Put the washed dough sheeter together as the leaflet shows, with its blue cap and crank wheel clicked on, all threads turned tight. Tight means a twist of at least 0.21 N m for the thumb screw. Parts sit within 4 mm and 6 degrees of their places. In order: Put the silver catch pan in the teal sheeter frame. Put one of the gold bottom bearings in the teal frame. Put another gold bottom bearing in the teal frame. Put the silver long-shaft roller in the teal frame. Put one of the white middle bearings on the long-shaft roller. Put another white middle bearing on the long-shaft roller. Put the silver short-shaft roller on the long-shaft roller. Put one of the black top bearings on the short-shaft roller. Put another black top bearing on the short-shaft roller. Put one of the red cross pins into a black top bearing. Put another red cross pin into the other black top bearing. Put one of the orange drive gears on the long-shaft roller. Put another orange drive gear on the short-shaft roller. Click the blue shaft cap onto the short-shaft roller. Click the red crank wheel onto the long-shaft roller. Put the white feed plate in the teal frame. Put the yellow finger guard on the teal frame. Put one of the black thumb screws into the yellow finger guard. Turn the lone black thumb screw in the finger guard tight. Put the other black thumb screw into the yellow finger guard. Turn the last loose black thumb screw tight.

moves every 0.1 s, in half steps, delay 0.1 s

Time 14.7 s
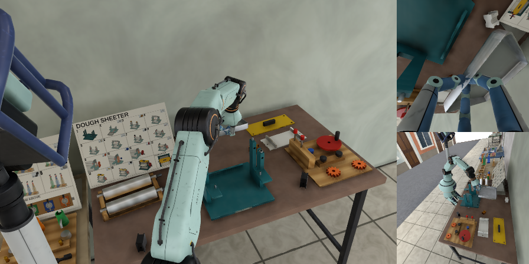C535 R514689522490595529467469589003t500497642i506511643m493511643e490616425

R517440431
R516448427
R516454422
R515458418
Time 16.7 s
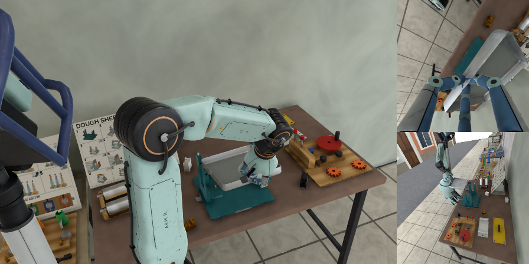C535 R530674430486595528466469589003t500497642i506511643m493511643e472578370

R515552428502504499500
R515560435503504498500
R516570444502504499500
R516576454502506499500
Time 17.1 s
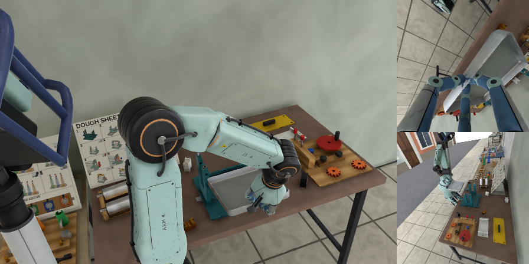C535 R533686415487594530468467589003t500497642i506511643m493511643e473578370

R518580467500506497500
R518582477
R519586492499502498500
R518584504
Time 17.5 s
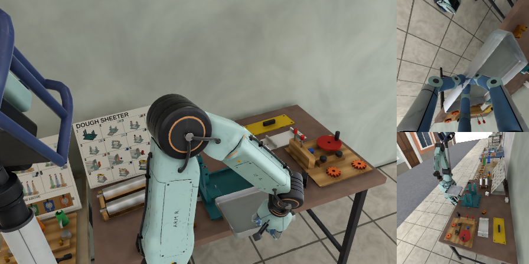C535 R537702409489595531470467590003t500497642i506511643m493511643e485581374

R511572522502502499500
R502556538
R492532550
R484514556
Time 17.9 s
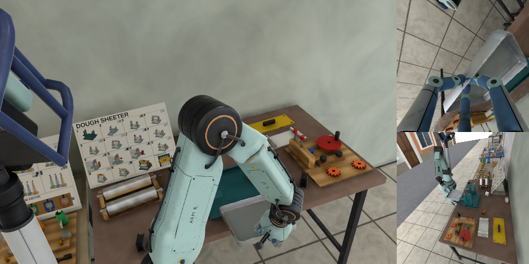C535 R539720414490595530471468590003t500497642i506511643m493511643e499587382

R482504554
R484502546
R489500533
R496498518
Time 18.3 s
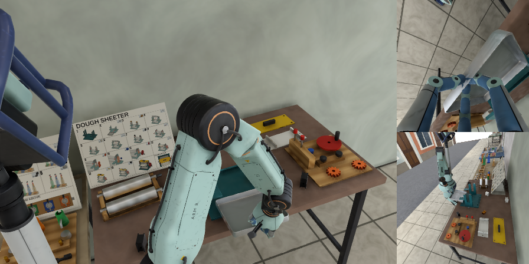C535 R535721425490595530471468590003t500497642i506511643m493511643e499589388

R500498507
hold
hold
hold
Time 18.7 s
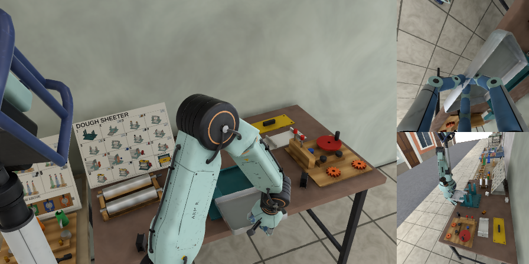C535 R535721427490595531471468590003t500497642i506511643m493511643e498589389

hold
hold
hold
R498512511507500500500
R495526523510498500500
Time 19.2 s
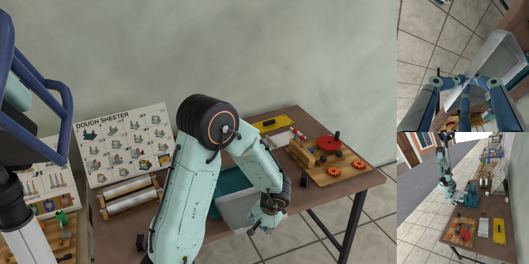C535 R535722427490594531471467590003t500497642i506511643m493511643e498589389

R492522533508498501500
R490510537
R485504540
R484504543
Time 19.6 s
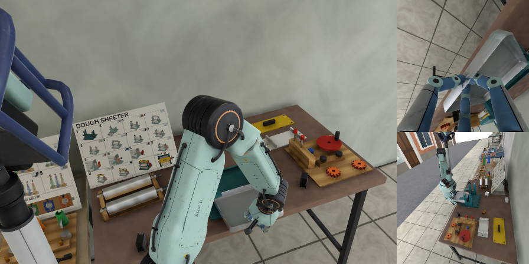C535 R533726435489593535470464588003t500497642i506511643m493511643e501592393

R485506550502500499500
R482508554
R481508556500500500500
R481508556
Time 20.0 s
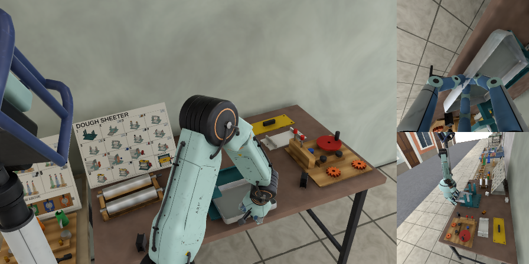C535 R529728446490593534470464588003t500497642i506511643m493511643e499594398

R482510554499500498500
R483512552496500498500
R485516548493500497500
R487518544489500495500
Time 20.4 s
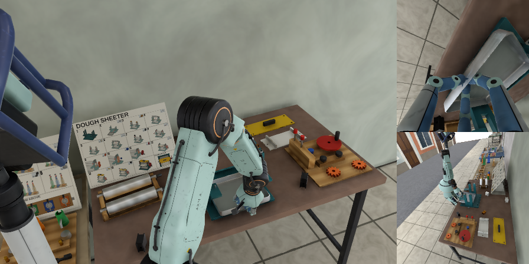C535 R526730456491594532469467589002t500498642i506511643m494511643e497598405

R489520540487500495500
R488520535488500497500
R489516530492500496500
R492510520495500496500
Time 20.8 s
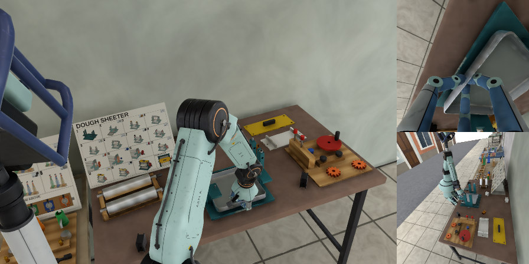C535 R523736466494598521468478592002t500497642i506510642m494510642e495603412

R495504511
hold
hold
hold
Rt500495498i509505499m491505499
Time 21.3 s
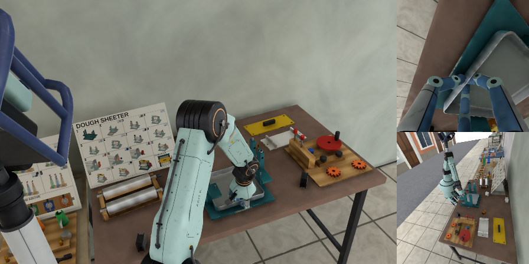C535 R522737468495598520468480593001t500497642i505510642m494510642e494605414

Rt500489498
Rt500489497i509505498m491505498
R500500500498500501500t500486500i510505499m490505499
Rt500492504i506500503m494500503
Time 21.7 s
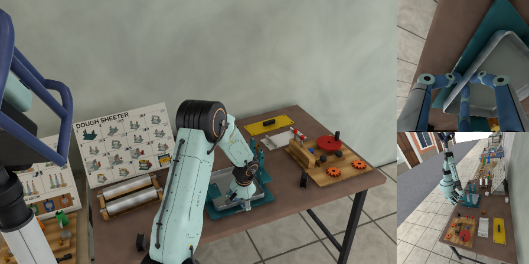C535 R522737468495598520468480593020t500487639i514515640m485515640e494605414

Rt500496506i502496504m499496504
Rt500499505i498494503m503494503
Ri499496503m502496503
Rt500499503
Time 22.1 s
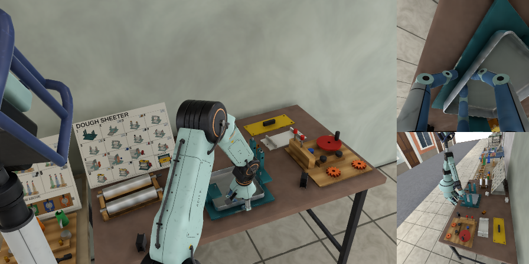C535 R522736468495598519468480593025t500481645i518512644m482512644e494605414

Ri501499503
Rt500498503i501498503m500500501
R500504500t500496502
R500500500t500496501
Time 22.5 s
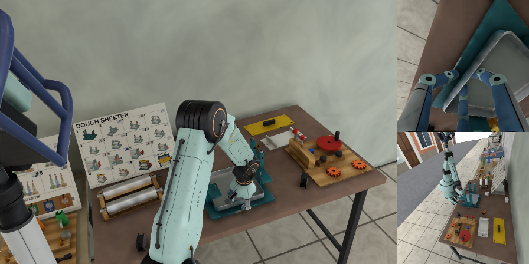C535 R522736467495598519468480593025t500481647i519511648m482511646e494605414

R500482497t500499500i500500499
R501456494t500500499i501501498m499500499
R503428488t500499499i503502499m497502500
R502414482t500492500i507504500m493504500
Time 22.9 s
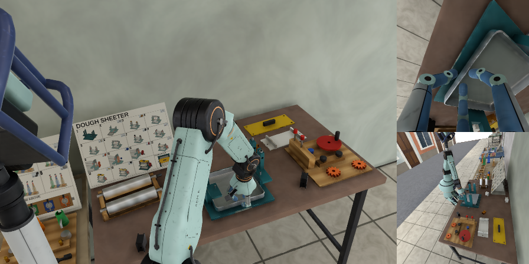C535 R522730467495598519468480593026t500480647i519511647m482511646e493602411

R490404483497498500500t500486500i510506500m489506501
R471402484496496501500t500489500
R450408479493496500500m495502500
R433422475490494500500i502501500
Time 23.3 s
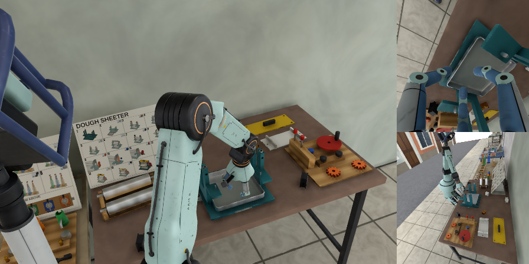C535 R518709462495598518467482593050t500467647i528517647m472517647e486591399

R419438472487492499500
R407454470487490499500
R399476469487490499500
R395496467489490498500
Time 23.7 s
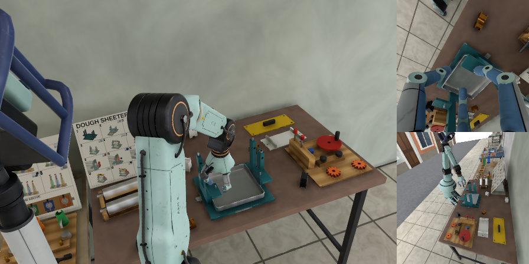C535 R500696456496599509461490592051t500466647i529517647m471517646e475584387

R399520469490490497500
R406542472490490497500
R419564477492492496500
R436580482495492496500
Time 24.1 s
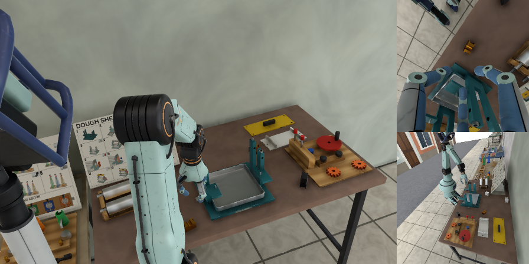C535 R479702449499600502455498589051t500466647i529517647m471517646e468582383

R457586489
R478582494498498501500
R490558497
R496532498
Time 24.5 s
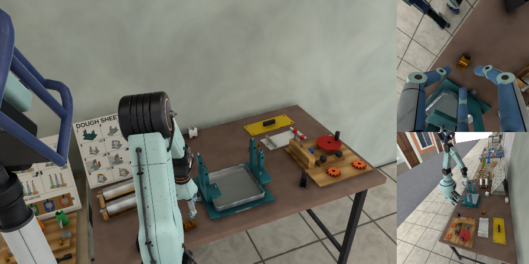C535 R471720447500600500452500588052t500466647i529517647m471517646e466587394

R498514497
hold
hold
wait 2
R496518505500498500500
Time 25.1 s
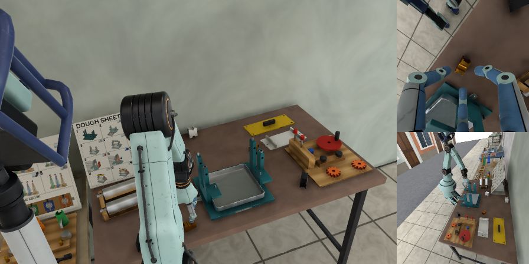C535 R470723447500600500452500588052t500466647i529517647m471517646e466589397

R494538509
R494546509
R496542505
R498538501
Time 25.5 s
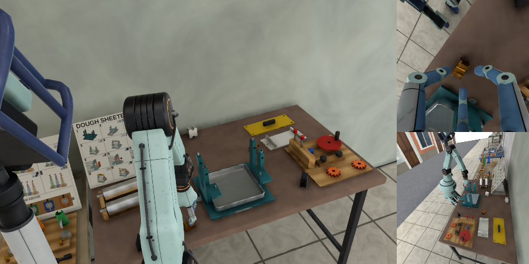C535 R469730448500600500451500587052t500466647i529517647m471517646e466592403

R500536500
R502528499
R502518499
R500510500
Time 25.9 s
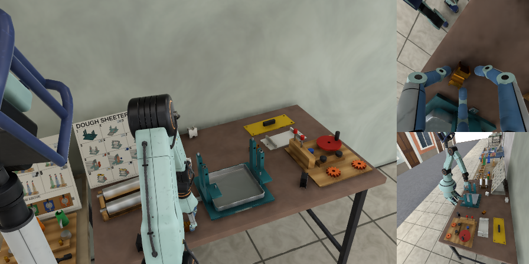C535 R469737448500600500451500587052t500466647i529517647m471517646e466597410

R500504500
hold
hold
Rt500512500i489493500m510494500
hold
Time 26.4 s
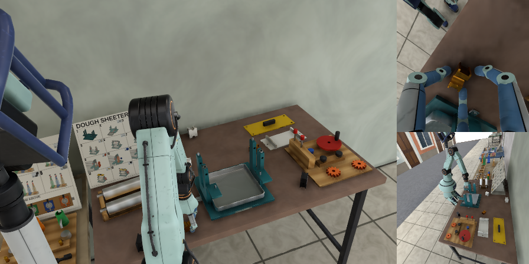C535 R469738448500600500451500587052t500466647i529517647m471517646e466598411

Rt500512500i489494500m510494500
Rt500501499i498499498m501499499
Rt500506496i494495495m505496496
Rt500511494i489491493m511492493
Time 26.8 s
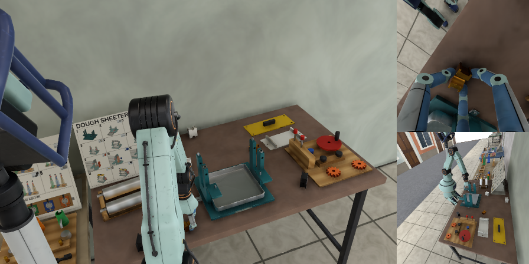C535 R469738448500600500451500587033t500475648i519513647m480513647e466597410

Rt500513494i489491494m512491494
Rt500515494i491491495
Ri494491496m505491497
Ri495490496
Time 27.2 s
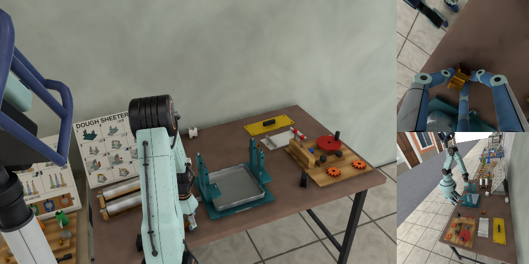C535 R469739448500600500451500587024t500475646i514511644m486511643e466598411

Rm503491497
R500486500t500514494i496489496m503490497
R500462500
R500438500500494500500
R503420500500482500500i497489497m502490497
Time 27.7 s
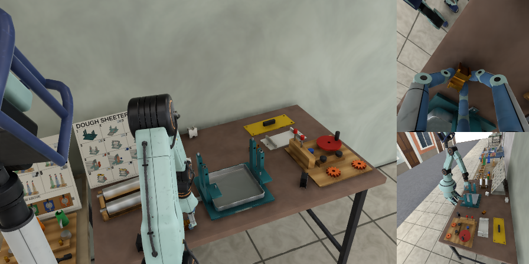C535 R469735449500600500451500587024t500475646i514511644m486511644e466595408

R504420502500474500500
R505430504500468500500
R508438504498464501500t500516494i498489497m501490498
R509442506498462501500
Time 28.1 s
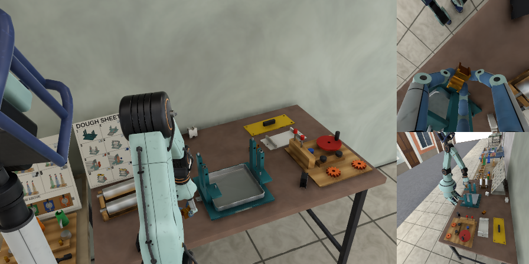C535 R470718449500600501436499577025t500474646i514510644m485510644e466587395

R509444506500462500500i499489498m500490498
R509444506500462500500
R510448507500464500500
R510448507500462500500
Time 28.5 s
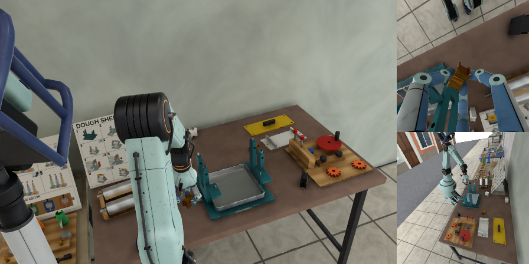C535 R472706450499600500417499556025t500474647i514509645m485509644e467583387

R511448509500462500500
R513450511500464500500
R512450513500464500500
R513452515500462500500
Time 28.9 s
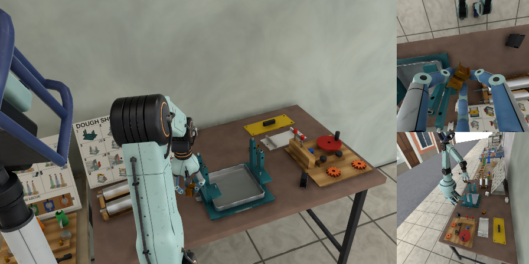C535 R475695452499600500405499530025t500473647i514509645m485509644e467581381

R516454518500462500500
R516456523500464500500
R517460530502464499500
R518466539502464499500
